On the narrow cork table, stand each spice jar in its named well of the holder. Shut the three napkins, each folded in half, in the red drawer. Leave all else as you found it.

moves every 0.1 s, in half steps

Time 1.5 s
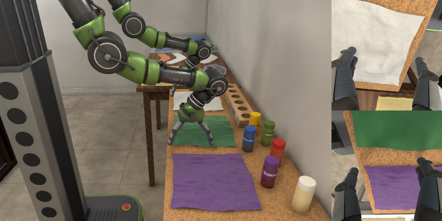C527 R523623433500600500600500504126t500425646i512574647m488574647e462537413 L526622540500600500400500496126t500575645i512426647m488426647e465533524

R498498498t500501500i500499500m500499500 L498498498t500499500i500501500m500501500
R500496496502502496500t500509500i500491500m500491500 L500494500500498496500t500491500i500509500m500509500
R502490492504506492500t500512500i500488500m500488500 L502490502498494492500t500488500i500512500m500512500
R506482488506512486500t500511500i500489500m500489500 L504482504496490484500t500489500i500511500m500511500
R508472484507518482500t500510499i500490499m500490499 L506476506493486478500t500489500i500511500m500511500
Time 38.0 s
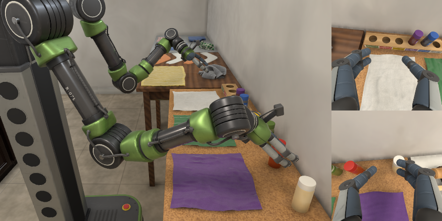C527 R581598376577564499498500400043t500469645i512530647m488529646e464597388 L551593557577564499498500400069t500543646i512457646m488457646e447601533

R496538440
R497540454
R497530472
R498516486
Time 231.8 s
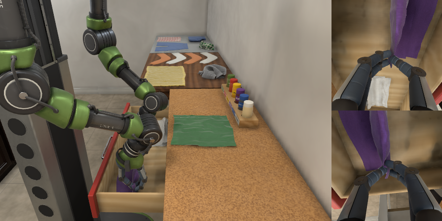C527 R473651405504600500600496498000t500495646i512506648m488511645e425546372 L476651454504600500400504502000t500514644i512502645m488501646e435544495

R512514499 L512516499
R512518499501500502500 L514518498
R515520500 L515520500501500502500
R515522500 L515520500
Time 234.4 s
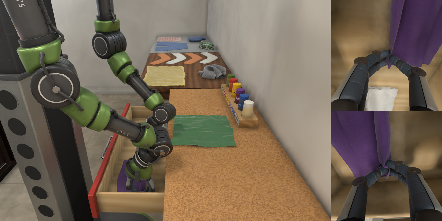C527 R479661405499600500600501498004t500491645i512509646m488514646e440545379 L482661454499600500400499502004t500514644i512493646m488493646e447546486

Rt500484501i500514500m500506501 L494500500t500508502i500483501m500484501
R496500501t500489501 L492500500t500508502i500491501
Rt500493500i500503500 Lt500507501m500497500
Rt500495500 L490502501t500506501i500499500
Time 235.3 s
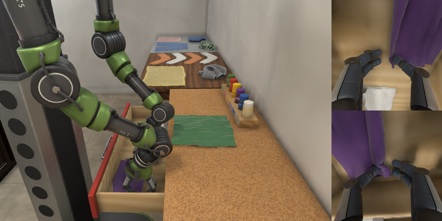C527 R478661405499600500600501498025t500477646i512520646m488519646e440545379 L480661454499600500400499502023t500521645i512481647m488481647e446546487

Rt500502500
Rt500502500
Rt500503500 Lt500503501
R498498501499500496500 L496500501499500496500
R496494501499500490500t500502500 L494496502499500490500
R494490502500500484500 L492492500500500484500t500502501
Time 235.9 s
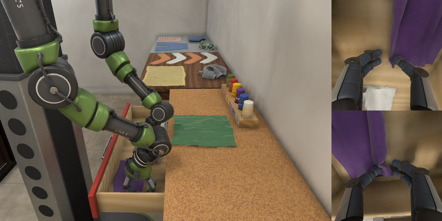C527 R478661405502600500600498498022t500480646i512520646m488519646e438546379 L480661454501600500400501502023t500522646i512481647m488481647e445546487

R492488502501500479500t500501500 L490490501499500480500
R492486502500500477500 L491488498500500477500
R492488500500500477500t500499500 L494488500500500477500t500499499
R496490499500500477500t500499500 L498488499500500475500t500498499
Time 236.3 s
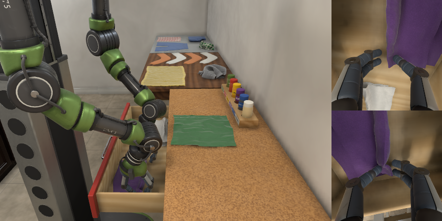C527 R477659405514599500599486498022t500480646i512520646m488519646e429546375 L479659454513599500401513502024t500522646i512481647m488481647e439545493

R500492500500500477500 L500490500498500476500t500498499
R506492500500500477500 L506492500498500478500
R513492501500500477500 L512492499498500478500
R516494500500500477500 L516494500500500477500t500499500
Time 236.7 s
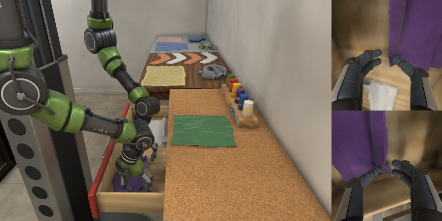C527 R479657405526597500597474498022t500480646i512520646m488519646e423546371 L481658454526597499403526502023t500521646i512481647m488481647e435543498

R518498499500500477500 L518498499500498477500
R518500499499500480500 L518502499499500480500
R518502499499498482500 L518504499499500482500
R521504501500500484500 L518504499500500484500
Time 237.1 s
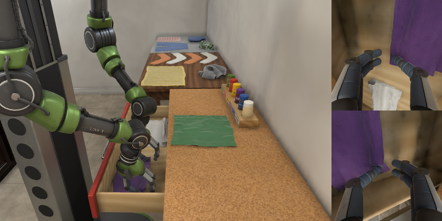C527 R482657405536593499593464498022t500480646i512520646m488519646e421545369 L484658454536593499407536502022t500520646i512481647m488481647e434543500

R516508500500500485500 L518506499500500485500
R515508500499500490500 L515508500499500490500
R512508499500500492500 L512508499500500492500
R508506500 L508506500
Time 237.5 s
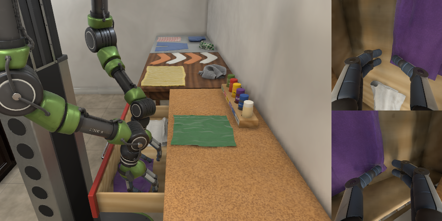C527 R485659405542591499591458498022t500480646i512520646m488519646e422545369 L487659454542591499409542502022t500520646i512481647m488481647e435543500

hold
hold
hold
hold
R496486501501500502500 L496486499499500502500t500501500
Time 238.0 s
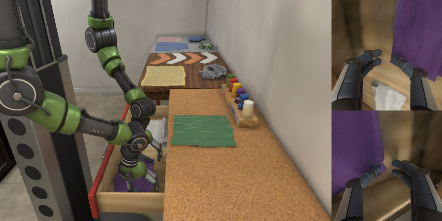C527 R485659405542591499591458498022t500480646i512520646m488519646e422545370 L487659454542591499409542502021t500520646i512481647m488481647e435543500

R492474500500500506500 L489474499500500508500
R480472501500500516500 L479472498500500516500
R469480502501500527500 L468480496501500527500
R463490502501500533500 L460490496501500533500
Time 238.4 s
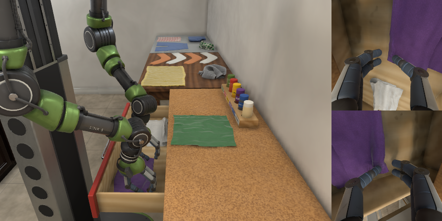C527 R482655405534594499594466498022t500480646i512520646m488519646e420545369 L483655453534594499406534502022t500521646i512481647m488481647e434543501

R461496502501500535500 L459494494499500535500
R466498503501500533500 L464498495501500533500
R470500504500500529500 L468500496501500527500
R480500501 L479500498501500518500
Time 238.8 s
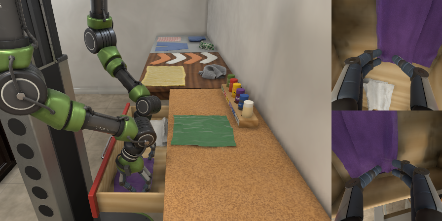C527 R476655405517599500599483498022t500480646i512520646m488519646e423546371 L477655453517599499402517502022t500521646i512481647m488481647e435543498

hold
hold
L498500499
hold
hold
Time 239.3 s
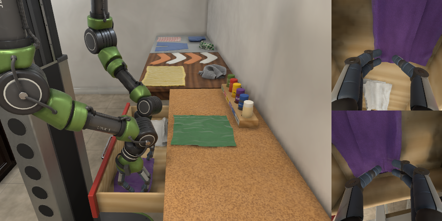C527 R475655405515599499599485498022t500480646i512520646m488519646e424546372 L476655452514599500401514502022t500521646i512481647m488481647e436544497

Lt500507501i500496500m500496500
Lt500511502
Lt500511502i500496500m500496500
Lt500511502i500495500m500495500
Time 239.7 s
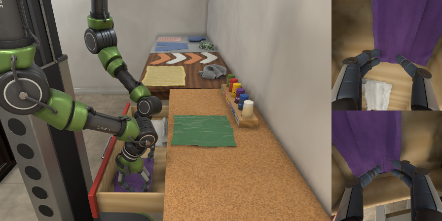C527 R475655405515599499599485498022t500480646i512520646m488519646e424546372 L476655452514599500401514502038t500532648i512476647m488477647e436544497

Lt500511501i500495500m500495500
Lt500511501i500495500m500495500
Lt500510500i500495500m500495500
Lt500508499i500496500m500495500
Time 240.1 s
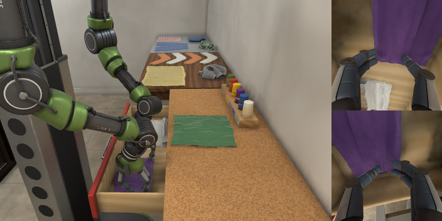C527 R475655405515599499599485498022t500480646i512520646m488519646e424546372 L476655452514599500401514502054t500543648i512471647m488471647e436544497

Lt500507499i500497500
Lt500507499m500498500
Lt500507499
Lt500507499
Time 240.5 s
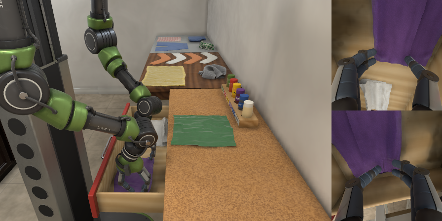C527 R475655405515599499599485498022t500480646i512520646m488519646e424546372 L476655452514599500401514502065t500551647i512469647m488469647e436544497

Lt500507498
hold
Rt500493500i500505500m500505500
Rt500489502
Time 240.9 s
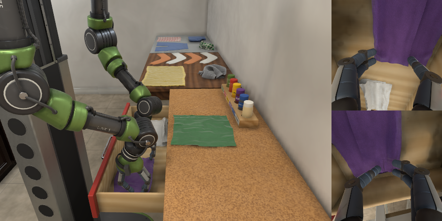C527 R475655405515599499599485498027t500477646i512521646m488521646e424546372 L476655452514599500401514502071t500557646i512469647m488469647e436544497

Rt500489502i500505500m500505500
Rt500489501i500505500m500505500
Rt500489501i500506500m500505500
Rt500489500i500506500m500506500
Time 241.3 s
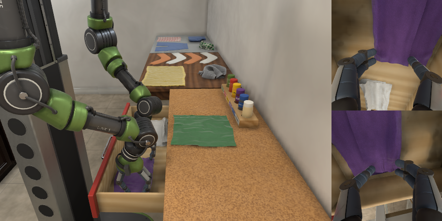C527 R475655405515599499599485498047t500463648i512528646m488526646e424546372 L476655452514599500401514502071t500557645i512469647m488469647e436544497

Rt500489500m500506500
Rt500490499m500504500
Rt500490499
Rt500491499
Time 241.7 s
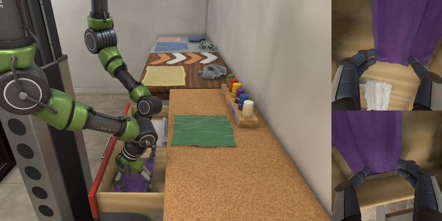C527 R475655405515599499599485498063t500451647i512531646m488531646e424546372 L476655452514599500401514502071t500557645i512469647m488469647e436544497

Rt500491498
hold
Rt500496499
hold
L498498501
R494500500501500502500 L492498500
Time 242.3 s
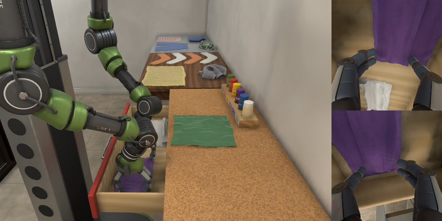C527 R475655405515599499599485498070t500443645i512531646m488531646e424546372 L476655452514599500401514502071t500557645i512469647m488469647e436544497

R488500501 L485500500501500502500
R482502501501500504500 L479502499499500504500
R477504500502500506500 L475502500500500506500
R477506500500500506500 L471504502500500506500
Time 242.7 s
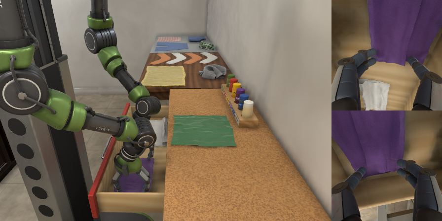C527 R473655405513599500599487498070t500443645i512531646m488531646e424546371 L474655452513599499401513502071t500557645i512469647m488469647e435543498

R477508500500500508500 L471506500500500508500
R480510501500500508500 L471508502500500508500
R482510501500500508500 L475510500500500508500
R485512500 L480512501500500508500
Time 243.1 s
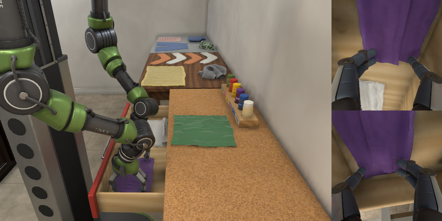C527 R470657405508600500600492498070t500443645i512531646m488531646e425546372 L469657453508600500400508502071t500557645i512469647m488469647e436543499

R490514501500500506500 L484514500500500508500
R494514500 L489514499500500506500
R496514499501500504500 L494514500500500506500
R498512501 L498514499
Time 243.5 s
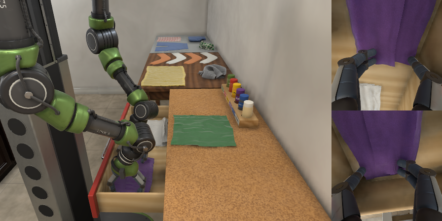C527 R468659405505600500600495498070t500443645i512531646m488531646e427546373 L467659453504600499400504502071t500557645i512469647m488469647e438544496

R498510501501500502500 L498514501
R500508500 L500510500
R498506501 L500508500
R500504500
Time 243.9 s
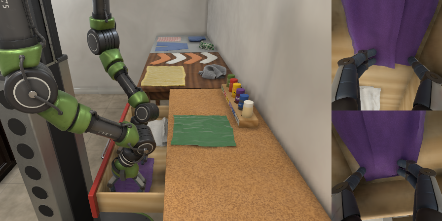C527 R468661406505600500600495498071t500443645i512531646m488531646e428546374 L467661453503600500400503502071t500557645i512469647m488469647e438544495

hold
hold
hold
Li500503501m500503501
hold
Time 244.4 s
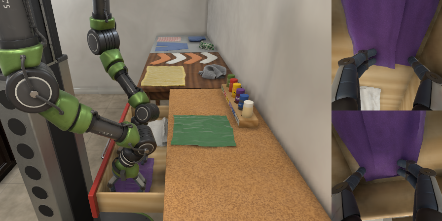C527 R469661406504600500600496498071t500443645i512531646m488531646e429546374 L467661453503600499400503502070t500557645i512470647m488470647e439544495

Li500503501m500503501
Li500504500m500504500
Li500505500m500505500
Li500505500m500505500
Li500505500m500505500
